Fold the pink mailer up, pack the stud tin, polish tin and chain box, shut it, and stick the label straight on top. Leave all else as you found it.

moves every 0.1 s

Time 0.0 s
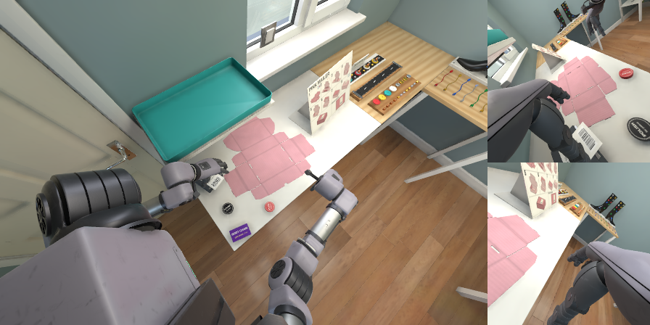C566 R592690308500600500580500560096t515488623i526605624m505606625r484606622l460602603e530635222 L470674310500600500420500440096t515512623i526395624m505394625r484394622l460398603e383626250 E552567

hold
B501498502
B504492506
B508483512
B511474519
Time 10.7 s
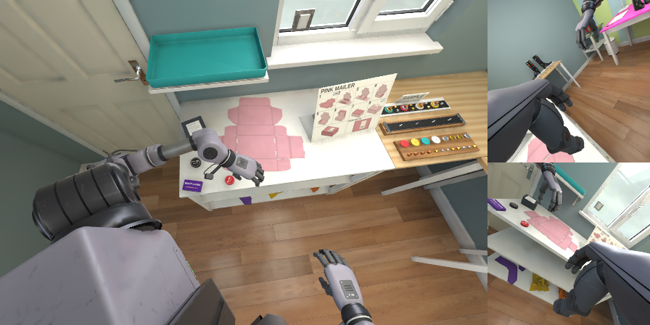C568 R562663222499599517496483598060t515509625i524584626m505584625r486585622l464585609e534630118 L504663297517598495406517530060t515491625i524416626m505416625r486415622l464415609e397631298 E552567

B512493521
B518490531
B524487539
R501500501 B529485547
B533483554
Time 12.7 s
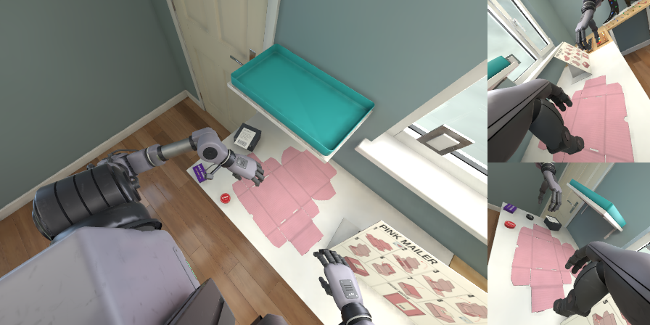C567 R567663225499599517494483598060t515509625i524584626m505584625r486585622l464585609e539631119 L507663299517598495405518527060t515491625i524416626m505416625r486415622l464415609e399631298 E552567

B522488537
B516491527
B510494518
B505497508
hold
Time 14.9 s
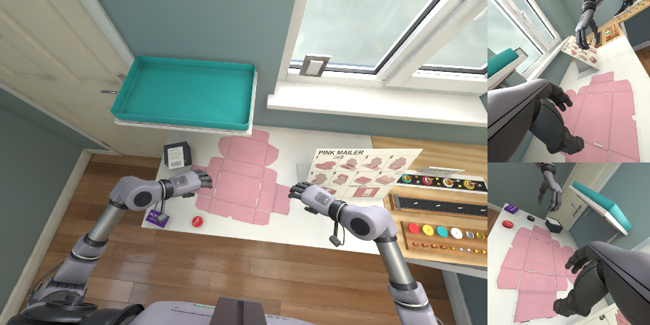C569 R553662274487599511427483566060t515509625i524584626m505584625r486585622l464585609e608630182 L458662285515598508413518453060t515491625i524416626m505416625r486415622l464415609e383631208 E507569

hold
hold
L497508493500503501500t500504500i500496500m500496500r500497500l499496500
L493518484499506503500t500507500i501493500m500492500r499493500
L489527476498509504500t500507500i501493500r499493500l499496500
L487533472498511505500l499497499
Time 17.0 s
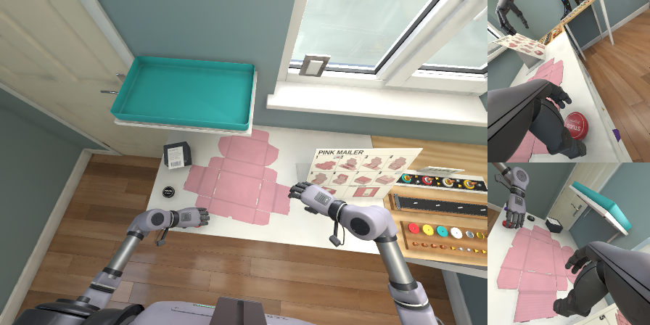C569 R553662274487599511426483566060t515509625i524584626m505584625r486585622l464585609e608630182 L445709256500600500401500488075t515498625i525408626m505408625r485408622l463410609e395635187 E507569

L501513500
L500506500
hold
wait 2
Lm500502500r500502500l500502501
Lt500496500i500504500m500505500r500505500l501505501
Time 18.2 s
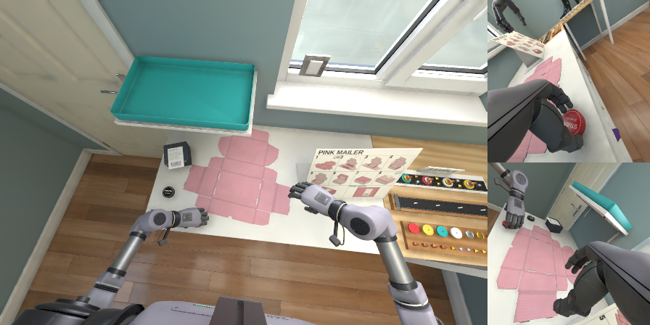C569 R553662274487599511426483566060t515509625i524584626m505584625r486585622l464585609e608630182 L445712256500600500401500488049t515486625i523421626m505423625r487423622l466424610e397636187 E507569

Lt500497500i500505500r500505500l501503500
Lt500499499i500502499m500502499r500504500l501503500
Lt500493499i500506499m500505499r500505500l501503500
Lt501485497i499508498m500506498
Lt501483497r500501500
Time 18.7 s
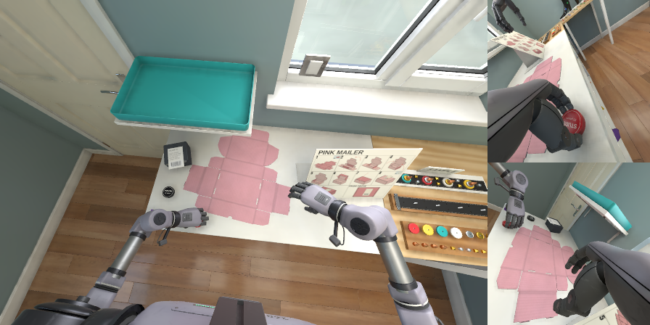C569 R553662274487599511426483566060t515509625i524584626m505584625r486585622l464585609e608630182 L445712256500600500401500488045t515485624i523426625m505424625r487430622l467428610e397636187 E507569

Lt501482497i499509499m500507499r500501500l500502500
Li499510499m500508499r500502500l501503500
hold
hold
hold
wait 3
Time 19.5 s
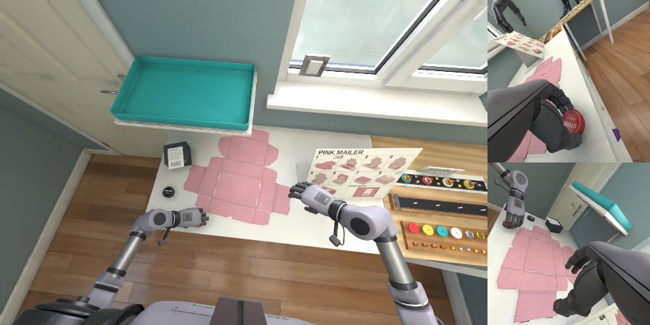C569 R553662274487599511426483566060t515509625i524584626m505584625r486585622l464585609e608630182 L445712256500600500401500488044t514484624i523426626m505424626r487432622l467431610e397636187 E507569

L500492500
L499483501
L493475504500498500500
L486473509500495500500
L473481518500491500500
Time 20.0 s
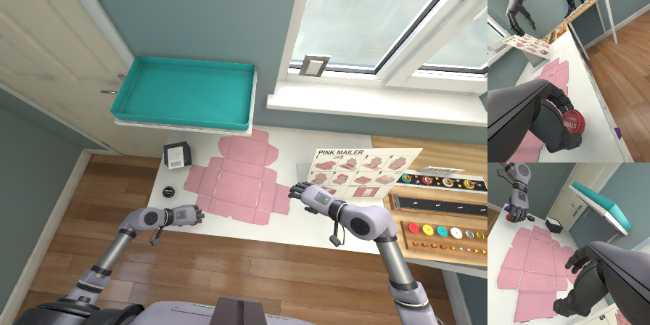C569 R553662274487599511426483566060t515509625i524584626m505584625r486585622l464585609e608630182 L441701259500600500402500482044t514484624i523426626m505424626r487432622l467431610e389631189 E507569

L462493525500487500500
L458499528500485500500t503483497m500508498
L457502528500484500500
L463508524501487500500
L471516519501489500500
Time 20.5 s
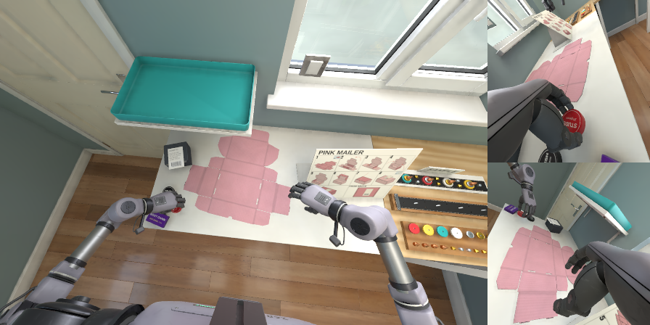C569 R553662274487598511426483566060t515509625i524584626m505584625r486585622l464585609e608630182 L420702273500600500409500458044t516484624i523426626m505424626r487432622l467431610e377621197 E507569

L485522510
L495524504
L501518500
L501511499500500501500
L500505500
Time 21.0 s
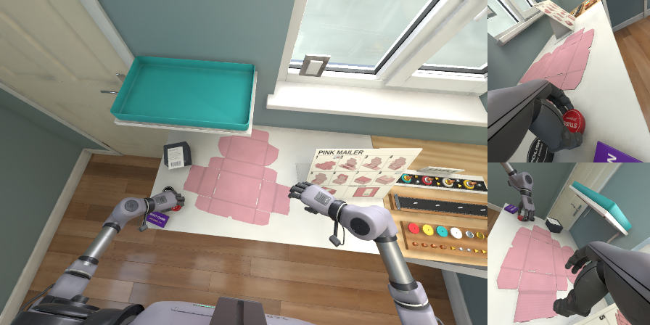C569 R553662274487599511426483566060t515509625i524584626m505584625r486585622l464585609e608630182 L417712275500600500411500455044t516484624i523426626m505424626r487432622l467431610e383628197 E507569

Lt500483497
hold
hold
Lt501491499i500505499m500504499
Lt501500500i500499500m500501500
Lt501501500m500499500r500499500l500499500
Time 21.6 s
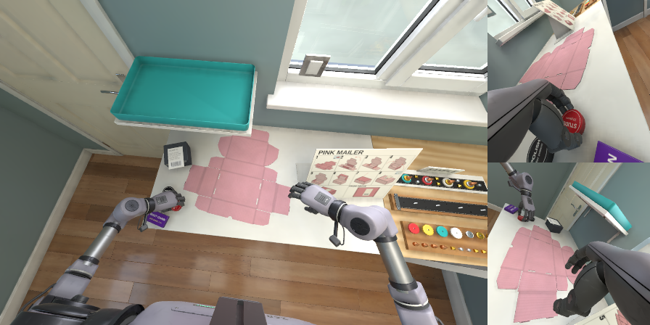C569 R553662274487599511426483566060t515509625i524584626m505584625r486585622l464585609e608630182 L417712275500600500411500455045t515485624i523425626m505424626r487432622l467431610e383628197 E507569

Li500499500
Lt501500500i500499500m500499500r500498500l500498500
Lt500501500i500499500m500499500r500498500l500498500
Lt500505500i500495500m500495500r500495500l499495500
Lt499507500i501491500m500492500r499488500l498489500
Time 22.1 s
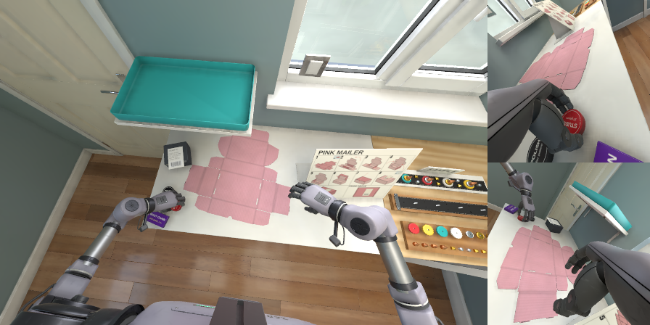C569 R553662274487599511426483566060t515509625i524584626m505584625r486585622l464585609e608630182 L417712275500600500411500455050t516487624i523423626m505421626r487429622l467429610e383628197 E507569

Lr499488500l497487500
Lt499502500r499489500l498492500
Ll499495499
hold
hold
Ll500499500
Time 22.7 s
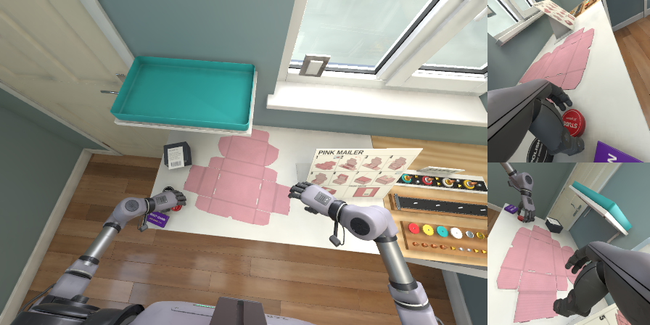C569 R553662274487599511426483566060t515509625i524584626m505584625r486585622l464585609e608630182 L417712275500600500411500455062t515492624i524415626m505415626r486414622l464414609e383628197 E507569

hold
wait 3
L500493500
L500480500
L503471503
L509468508500499500500
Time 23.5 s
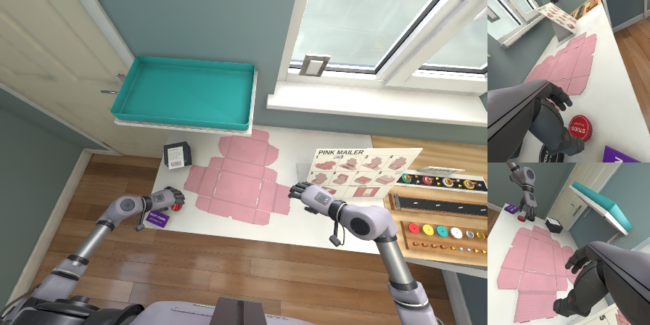C569 R553662274487599511426483566060t515509625i524584626m505584625r486585622l464585609e608630182 L418702276500600500411500455062t515492624i524415626m505415626r486414622l464414609e378623198 E507569

L519472514500498500500
L529477520500498499500
L534481524500497499500
L534482525500497500500
L527485520500498500500
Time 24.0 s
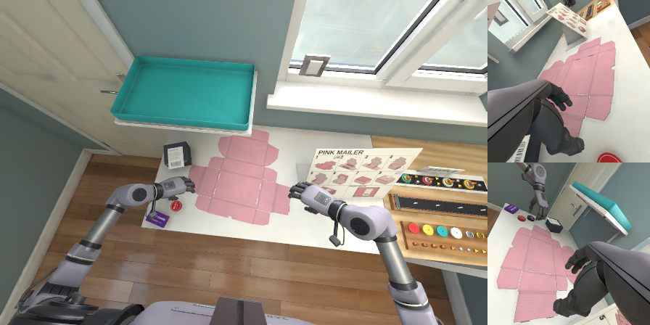C569 R553662274487599511426483566060t515509625i524584626m505584625r486585622l464585609e608630182 L434691287500600500413500450062t515492624i524415626m505415626r486414622l464414609e381628205 E507569

L513492510
hold
hold
hold
R500509507500500497500 L502506513500498502500
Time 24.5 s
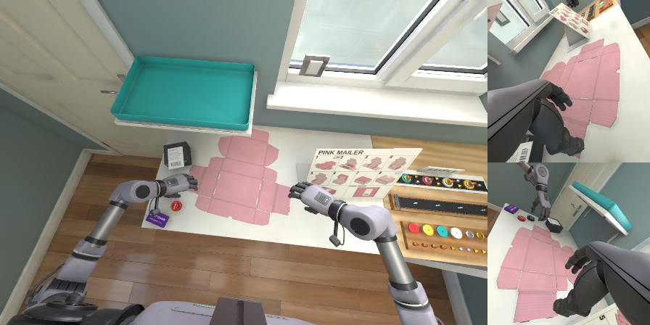C569 R553663274488599511426483565060t515509625i524584626m505584625r486585622l464585609e608630182 L436690289500600500413500450062t515492624i524415626m505415626r486414622l464414609e383631207 E507569

R500519514499500494500 L504511525499497504500
R499528522499499492500 L505511531499497505500
R500534525498499490500 L505511531499497505500
R499537527498500488500 L504512530499496505500
R499538528498500488500 L505512530499496505500
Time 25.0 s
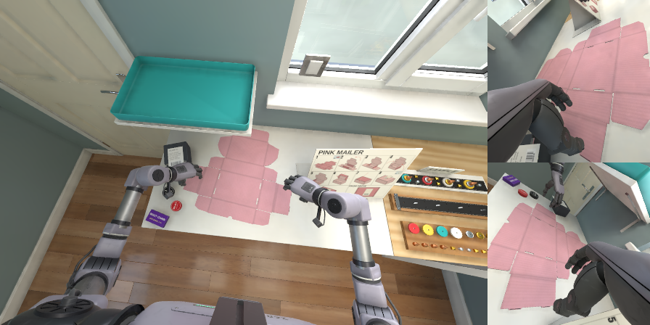C569 R553680287506599508424499565060t515509625i524584626m505584625r486585622l464585609e588645192 L438697305491600497418491444062t515492624i524415626m505415626r486414622l464414609e397641219 E507569

R500537527499499488500 L505511529500497505500
R500538527499499488500 L505512529500497505500
R500538527499499488500 L505512530499497505500
R499536527499499489500 L505511530499496505500
R499529522499500491500 L504511529500496505500
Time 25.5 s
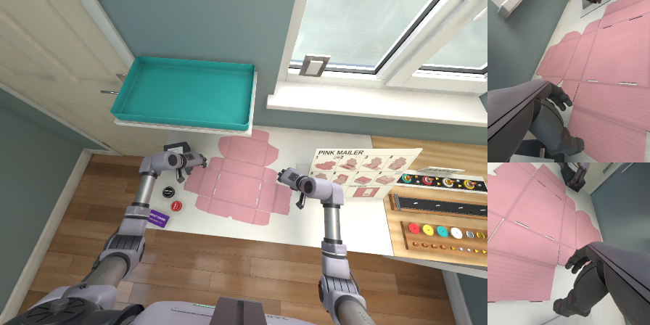C569 R554701301526596506425517564060t515509625i524584626m505584625r486585622l464585609e570651205 L440703321482598494423482439062t515492624i524415626m505415626r486414622l464414609e410645233 E507569

R500523516499500493500 L504512527500497505500
R500511508500500496500 L503506516
R500504502 L502502506
hold
L500500499500500500500
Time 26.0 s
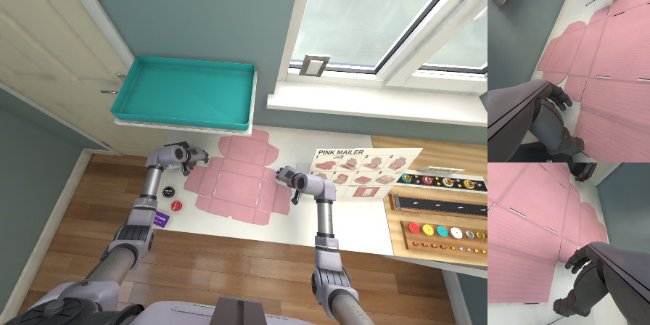C569 R554705304531595505426521564060t515509625i524584626m505584625r486585622l464585609e565652210 L441706327479597494424479438062t515492624i524415626m505415626r486414622l464414609e415645241 E507569

hold
hold
R500502500 L499503500
R500504500 L500505500
R500505500 L501505500
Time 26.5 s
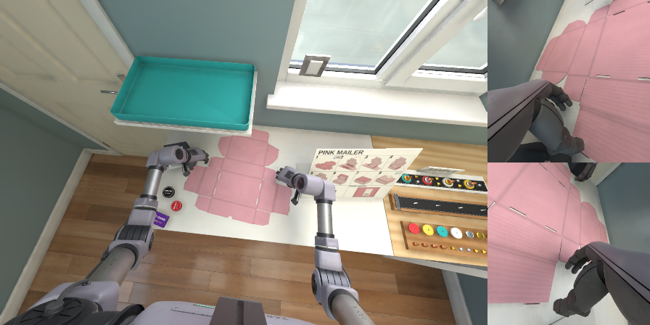C569 R554707304531595505426521564060t515509625i524584626m505584625r486585622l464585609e565652210 L441707327479597494424479438062t515492624i524415626m505415626r486414622l464414609e416645241 E507569

R500505500 L500504500
R500505500 L500505500
R499505500 L500505500
R500505500 L500505499
R500505500 L500505499
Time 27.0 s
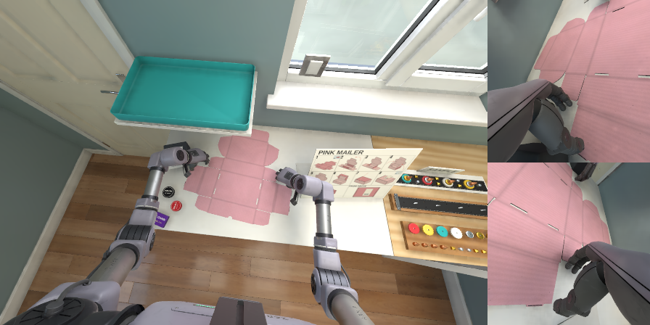C569 R554709304531595505426521564060t515509625i524584626m505584625r486585622l464585609e565652210 L441710327479597494424479438062t515492624i524415626m505415626r486414622l464414609e416645241 E507569

R500505500 L500505500
R499505500 L500505500
R499505500 L500505500
R500500500 L500500500
R501499499 L499499499
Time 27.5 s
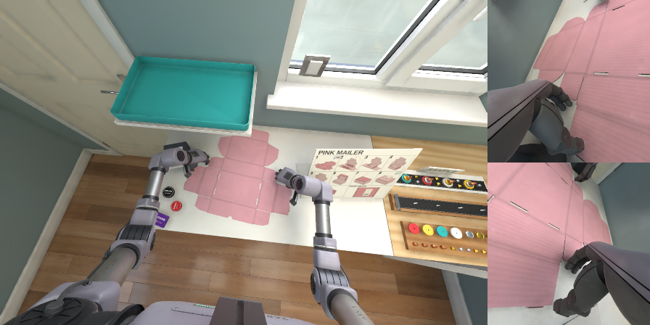C569 R554711305531595505426521564060t515509625i524584626m505584625r486585622l464585609e565652210 L441711327479598494424480438062t515492624i524415626m505415626r486414622l464414609e417645241 E507569

hold
hold
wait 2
R497500497 L502500498
R495500496 L503499495
R494500495 L503500494
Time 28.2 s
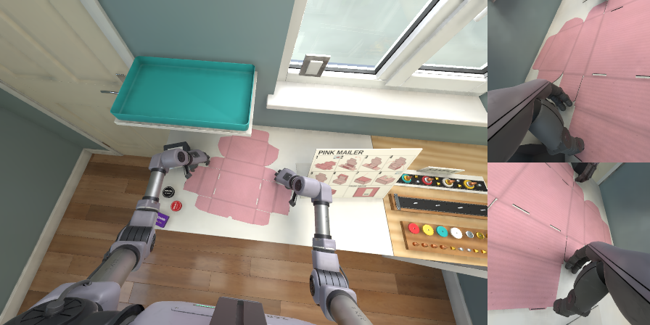C569 R552710303531595505426521564060t515509625i524584626m505584625r486585622l464585609e564652209 L442711326479597494424479438062t515492624i524415626m505415626r486414622l464414609e417645240 E507569

R495499495 L504500493
R499499490 L505499488
R504500483 L506500481
R507500476 L506501474
R508500474 L506501470
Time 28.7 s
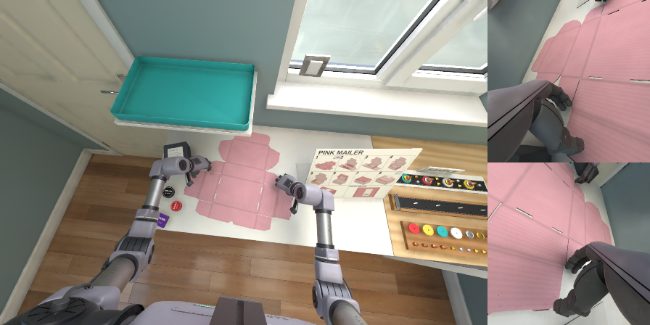C569 R553710295531595505426521564060t515509625i524584626m505584625r486585622l464585609e565652202 L445710316479597494424480438062t515492624i524415626m505415626r486414622l464414609e416647232 E507569

R508500474 L506501468
R507500474 L506501467
R506501475 L505501467
R506501476 L504501468
R505500477 L503501468i500500499
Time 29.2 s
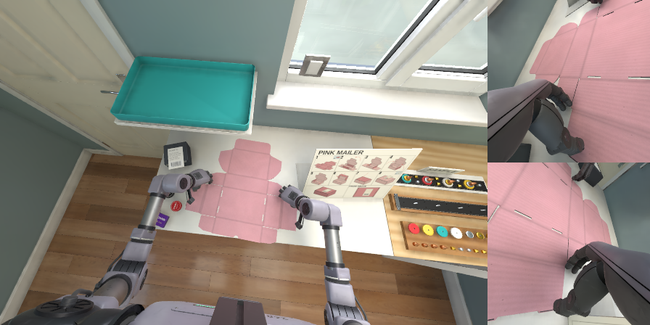C569 R557710281531595506426521564060t515509625i524584626m505584625r486585622l464585609e571650188 L448710299479598494424480438062t515492624i524415626m505415626r486414622l464414609e414649215 E507569

R505500477 L502501467
R504500478 L502500468
R503500478 L502500468
R503501479 L501500468
R502501479 L499501468i500500501
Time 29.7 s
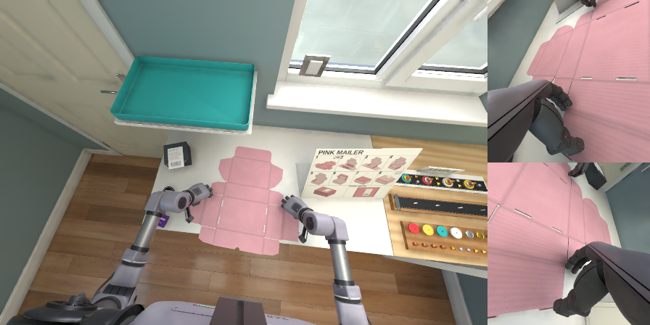C569 R559710269531595505426521564060t515509625i524585626m505584625r486585622l464585609e576647177 L448710281479597494424479438062t515492624i524415625m505415626r486414622l464414609e410646200 E507569

R501500480 L499501468
R500500481 L499501469
R500500484 L499501474
R499500486 L498501479
Ri500499500 L499501489
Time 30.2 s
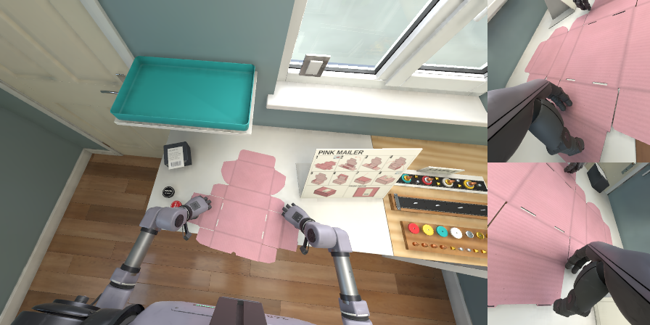C569 R559710261531595505426521564060t515509625i524585626m505584625r486585622l464585609e578643169 L448710267479598494424480438062t515492624i524415626m505415626r486414622l464414609e406641187 E507569

R500499499
R502496502 L498497502
R504490502 L497490504
R502478503500498502500 L497476509501500499500
R499468502501496505500 L500467515502500496500
